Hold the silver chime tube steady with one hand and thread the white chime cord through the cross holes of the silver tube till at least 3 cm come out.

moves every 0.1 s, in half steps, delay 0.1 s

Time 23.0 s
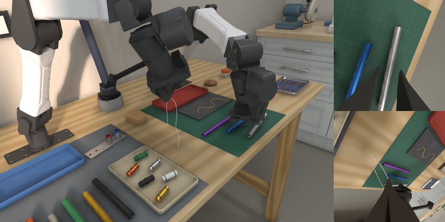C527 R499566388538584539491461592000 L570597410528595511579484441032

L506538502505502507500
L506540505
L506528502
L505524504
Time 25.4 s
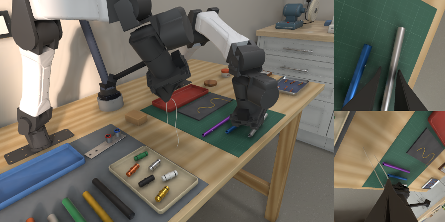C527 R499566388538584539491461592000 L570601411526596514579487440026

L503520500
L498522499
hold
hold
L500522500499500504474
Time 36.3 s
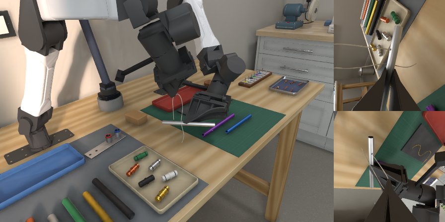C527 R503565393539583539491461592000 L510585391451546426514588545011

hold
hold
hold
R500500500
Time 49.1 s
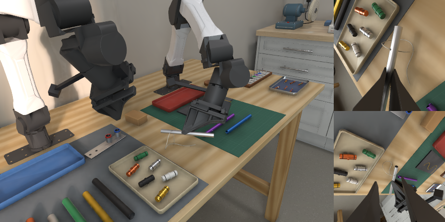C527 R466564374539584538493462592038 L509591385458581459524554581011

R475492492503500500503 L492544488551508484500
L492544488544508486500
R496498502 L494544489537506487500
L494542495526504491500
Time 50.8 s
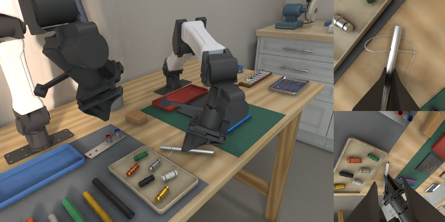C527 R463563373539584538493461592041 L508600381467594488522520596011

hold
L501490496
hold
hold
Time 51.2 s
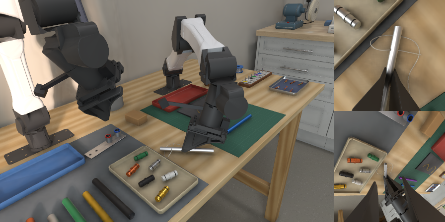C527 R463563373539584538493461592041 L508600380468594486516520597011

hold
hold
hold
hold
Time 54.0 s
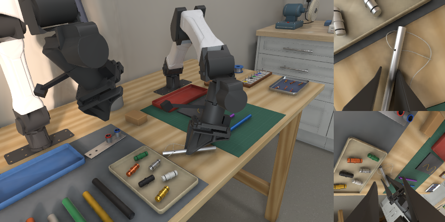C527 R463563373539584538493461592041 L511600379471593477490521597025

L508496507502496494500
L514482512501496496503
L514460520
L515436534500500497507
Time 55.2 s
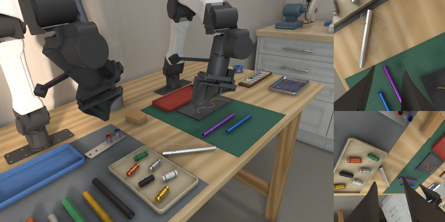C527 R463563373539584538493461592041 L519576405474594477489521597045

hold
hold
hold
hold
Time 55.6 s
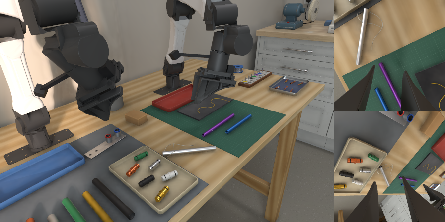C527 R463563373539584538493461592041 L519575406474594478489520597045

hold
hold
hold
hold
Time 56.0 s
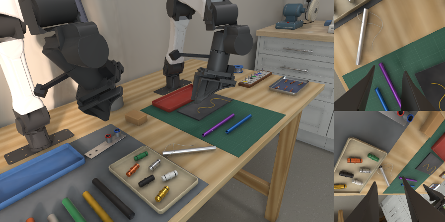C527 R463563373539584538493461592041 L519575406474594478489520597045

hold
hold
hold
hold
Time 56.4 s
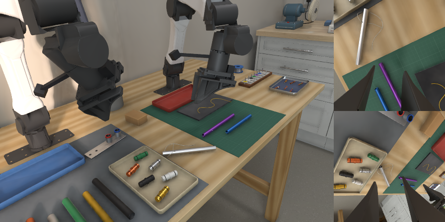C527 R463563373539584538493461592041 L519575406474594478489520597045

hold
hold
hold
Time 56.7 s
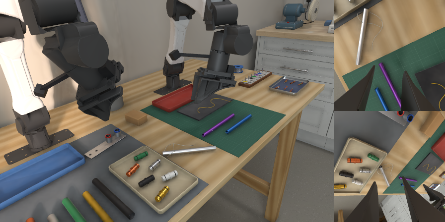C527 R463563373539584538493461592041 L519575406474594478489520597045

hold
hold
hold
hold
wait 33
done
